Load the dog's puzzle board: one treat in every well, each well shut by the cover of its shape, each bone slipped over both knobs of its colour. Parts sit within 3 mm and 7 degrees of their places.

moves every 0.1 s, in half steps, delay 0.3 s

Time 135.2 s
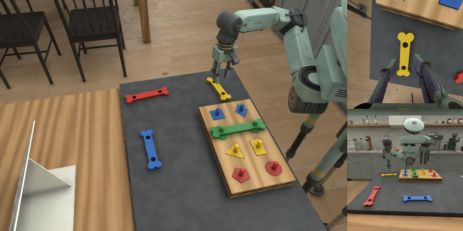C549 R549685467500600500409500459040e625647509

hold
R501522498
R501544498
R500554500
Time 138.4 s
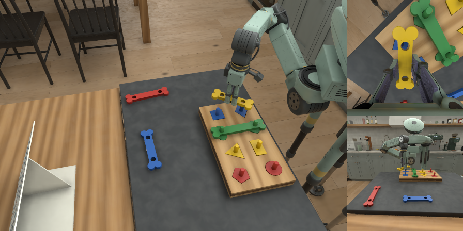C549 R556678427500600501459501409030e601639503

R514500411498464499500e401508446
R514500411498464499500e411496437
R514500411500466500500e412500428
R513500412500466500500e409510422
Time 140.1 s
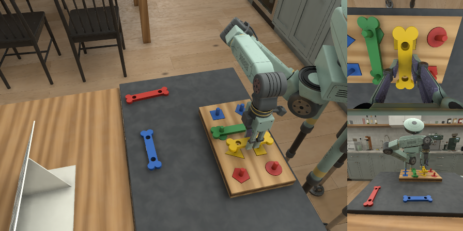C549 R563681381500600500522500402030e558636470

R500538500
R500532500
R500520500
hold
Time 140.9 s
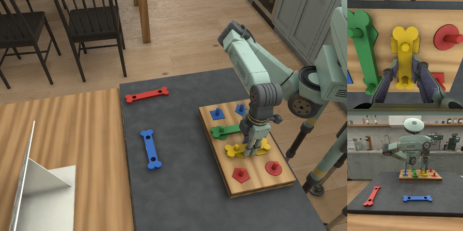C549 R563690381500600500521500402030e556639470

R500500500
R500496500
R500474500
R496450501500502500500
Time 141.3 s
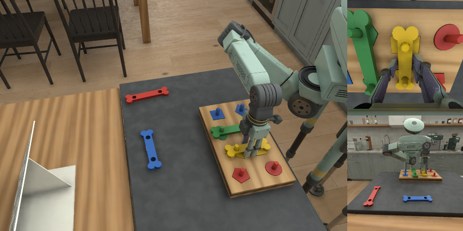C549 R563690381500600500521500402040e556639470

R475448501500516500500
R449460503502530501503e493502494
R432476504502536501500e489512495
R426490505500536500500e498504501
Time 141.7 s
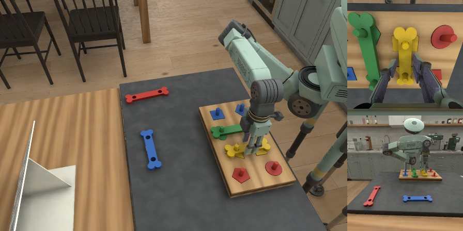C549 R563685381500600500521500402040e557638470

R424496506500538500500
R422500506500538500500
R424502506499538502500
R424500506499538502500
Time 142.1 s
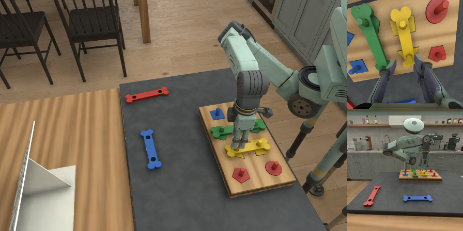C549 R550679382500600500497500400043e556638470

R422500506499536502500
R422500504501536502500
R424500504501538502500
R424500504499538502500e483508479
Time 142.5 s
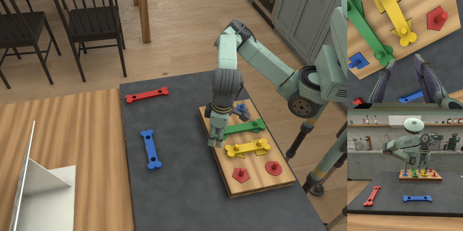C549 R533679383501600500468500405043e556637468

R424500506499536502500e475522479
R424502506499536502500e478516475
R424502504499538502500
R422500504500538500500
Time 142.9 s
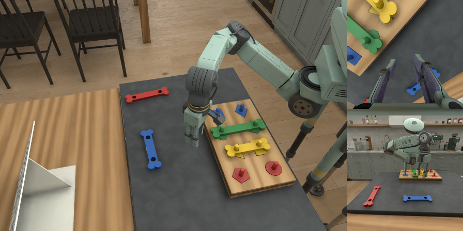C549 R516678384500600500442500418043e553637464

R422500504499538502500
R422504506501538502500
R424510504501536502500
R429518503499536502500
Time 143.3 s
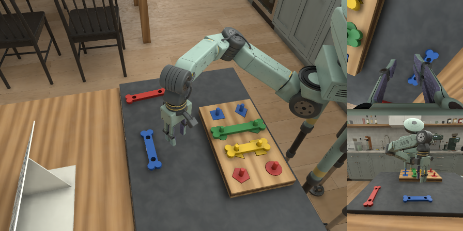C549 R499679386501600500422501438043e549639457

R443532503499532502500
R458542503499528502500
R477534500499518502500
R494516498
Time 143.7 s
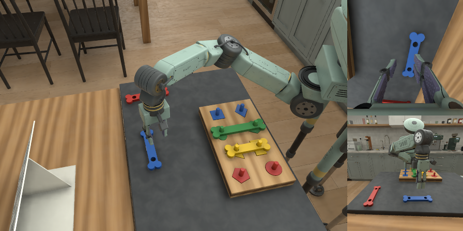C549 R483681387501600500408501462043e545641448

R500504500
hold
hold
hold
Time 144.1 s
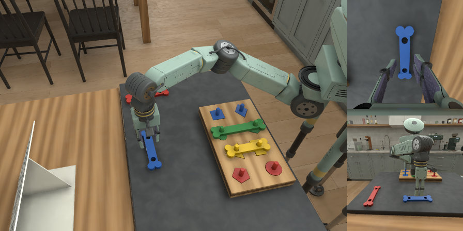C549 R477687387500600500403500475043e543644446

R500522500
R500544500
R500556500
R502550499
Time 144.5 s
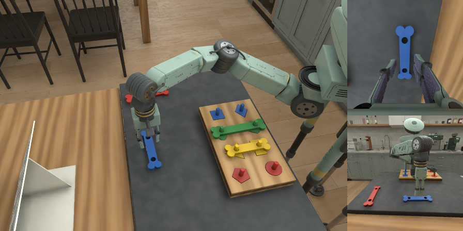C549 R477688387500600500403500475043e543644446

R502532501
R500516500
hold
hold
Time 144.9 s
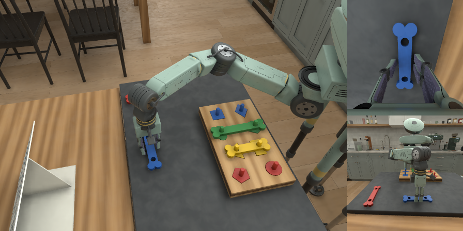C549 R477699387500600500403500475043e542648449

R499500502500500500478
hold
R500500500
hold
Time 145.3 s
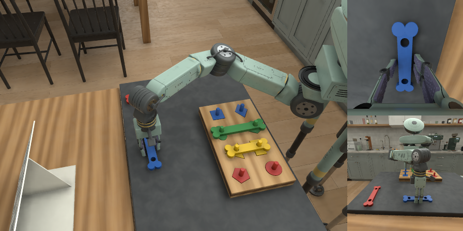C549 R477700387500600500403500475042e541649449

hold
hold
R500496500
R500474500500508500500
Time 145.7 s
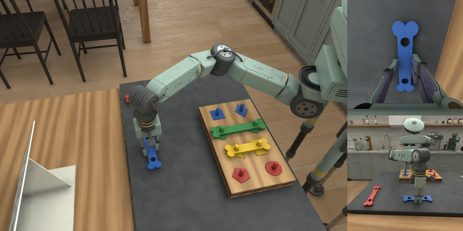C549 R477700387500600500403500475030e542649449

R502450501500520500500
R509434505500530500500
R518428509500534500500
R531434517500536500500
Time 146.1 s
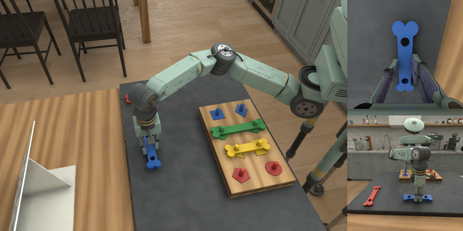C549 R477696387500600500402500480030e542648449

R548446523501536498500
R559466528501536498500
R568482533501538498500e536482559
R570492533500536500500e532498565
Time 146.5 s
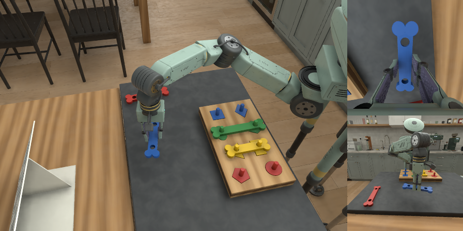C549 R482682390500600500400500505030e545640450

R572498534501536498500e535500563
R572500534499536498500e531510560
R572500534499538498500e534512559
R571500536501538498500e542500553
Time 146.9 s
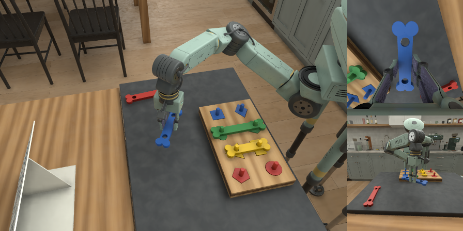C549 R497678397499600500406499533030e553636463

R571500536501536498500
R572502534501536498500e549494549
R572502534501538498500e540514550
R574500534501538498500e543514549
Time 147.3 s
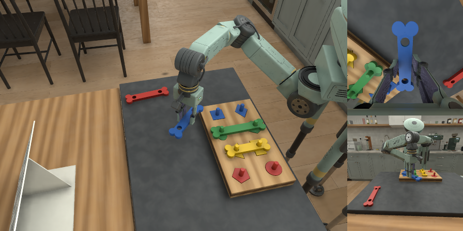C549 R513678404499600500419499558030e562636476

R571500536499536498500
R571500536499536498500
R572500534501536498500
R570500533501536498500
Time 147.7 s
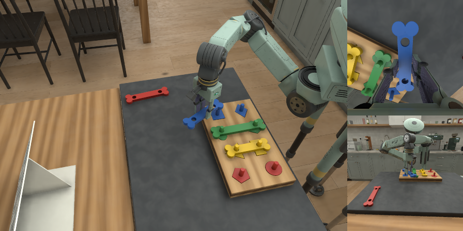C549 R528678412499600500438499579030e572637486

R570500533501536498500
R568500533498534499500
R559500528498530499500
R533506517501518498500
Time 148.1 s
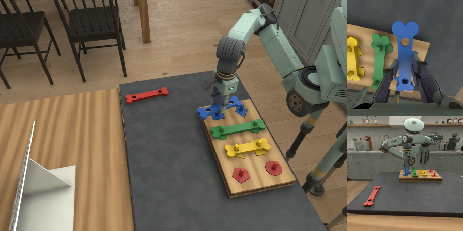C549 R544678420500600500462499593030e587635495

R511512505
R500512500
R500506500
R500502500
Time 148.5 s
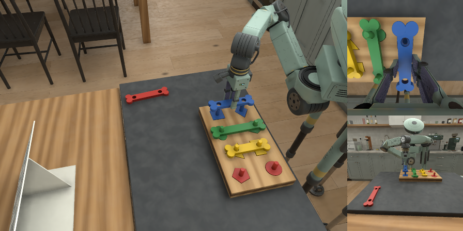C549 R554679425500600500480500598030e600634500

hold
hold
hold
R500504500
R500510500
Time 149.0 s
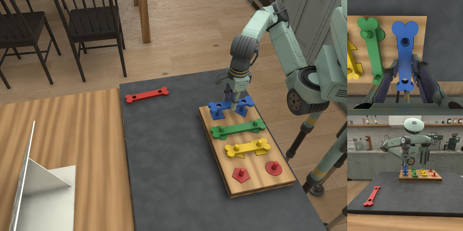C549 R554680425500600500479500598030e600635500

R500514500
R500518500
R500530500
R500540500
R500532500e492522508
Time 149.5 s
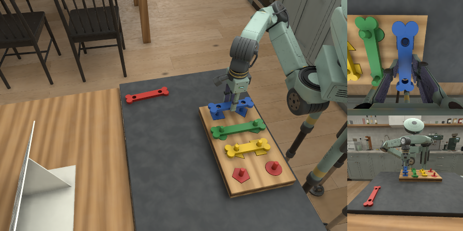C549 R554682425500600500479500598030e600635501

R500520500e487526509
R500508500e492516506
R500502500500502500500
hold
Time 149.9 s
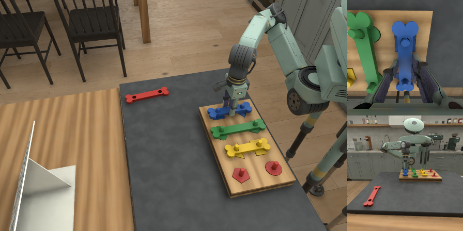C549 R554689425500600500479500598030e599638502

hold
R500502500500500500510
hold
hold
hold
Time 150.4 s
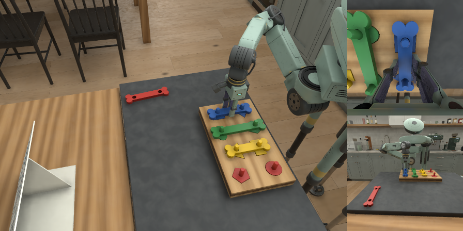C549 R554690425500600500480500598030e598640503

hold
hold
R500486500
R500462500
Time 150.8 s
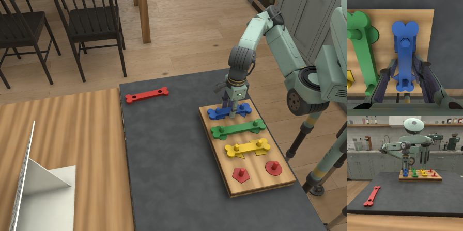C549 R554690425500600500480500598040e598640503

R484450506
R454450518500498500500
R426466530
R411484536500498500500
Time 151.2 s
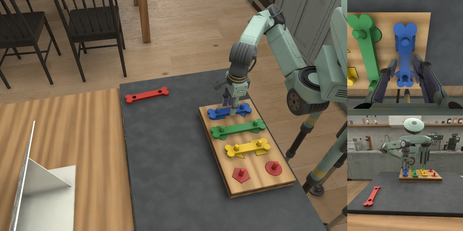C549 R553685425500600500480500598040e598639502

R405494538500496500500
R403500538
R403502538501498502500
R403502538501496502500
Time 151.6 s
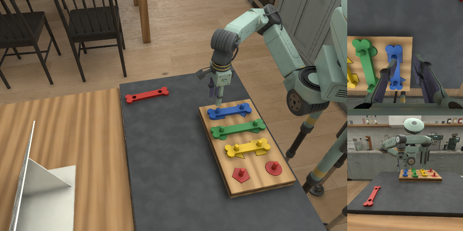C549 R537679431500600500478500598040e593638500

R403502538
R403502538501498502500
R405502538501498502500
R403502538501496502500
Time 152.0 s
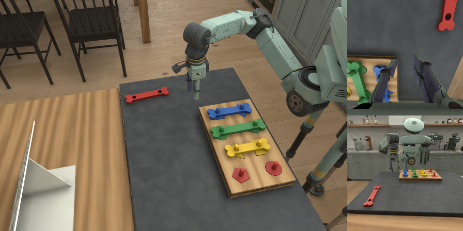C549 R516678440501600500475501597040e584640496

R403502538
R405502538501496502500
R405506538
R405516536501498502500
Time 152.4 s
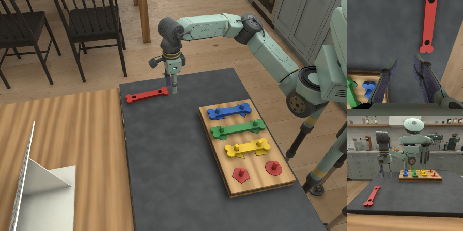C549 R495679448501600500474501596040e573642490

R419528530501498502500
R445542520501496502500
R468540512
R486524505
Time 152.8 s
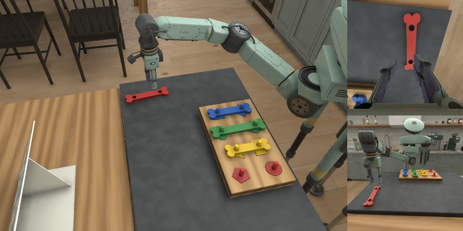C549 R475681456501600499472501596040e560645479

R498508501
R500502500
hold
hold
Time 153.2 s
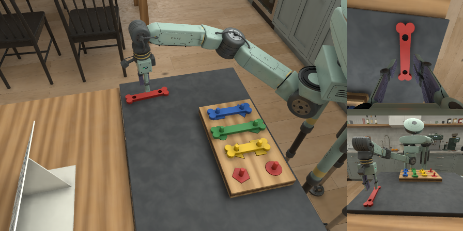C549 R469687458500600500470500595040e555649475

hold
R500522500
R500544500
R500554500
R501552498
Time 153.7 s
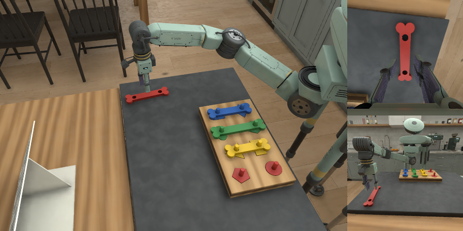C549 R469687458500600500470500595040e555649475

R498534499
R500516500
R500504500
hold
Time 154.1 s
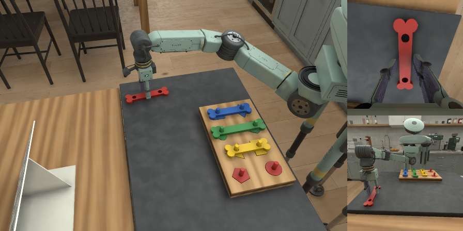C549 R469698458500600500470500595040e555654478

R500500500500500500480
hold
hold
hold
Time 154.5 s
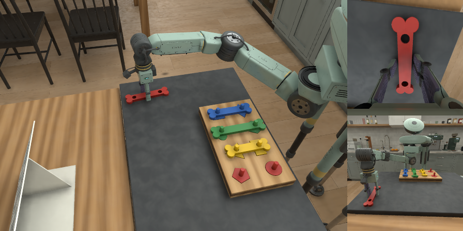C549 R469700458500600500470500595040e555655479

hold
hold
R500494500
R500472500
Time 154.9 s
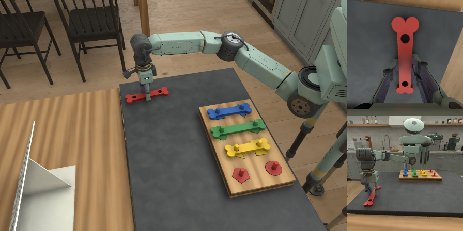C549 R469700458500600500470500595030e555655479

R502446499500502500500
R512422487
R526412474
R546428454
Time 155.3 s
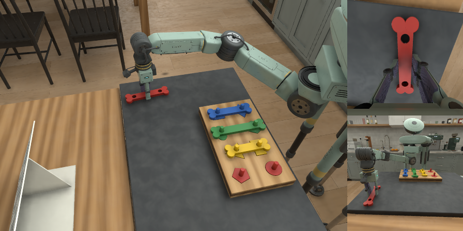C549 R469698458500600500470500595030e555654478

R560454440500502500500
R571478430
R574492427499502498500e525492523
R577500423499502498500e519498520
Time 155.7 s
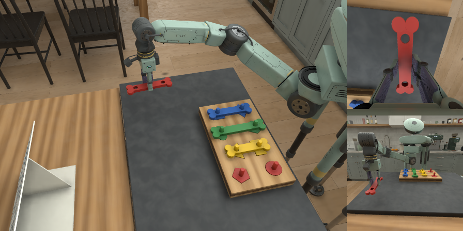C549 R475681452499600500471500596030e558645477

R577502421499502498500
R574502425499502498500
R577500423499502498500
R577500423
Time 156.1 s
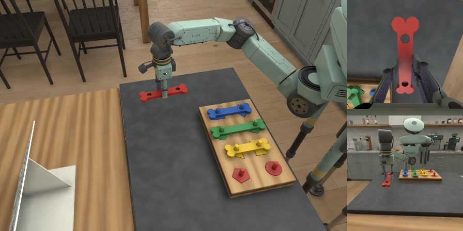C549 R491678436499600501473499596030e564642482

R574500425499502498500
R575502421
R575500423498502499500
R577500421498502499500e484498483
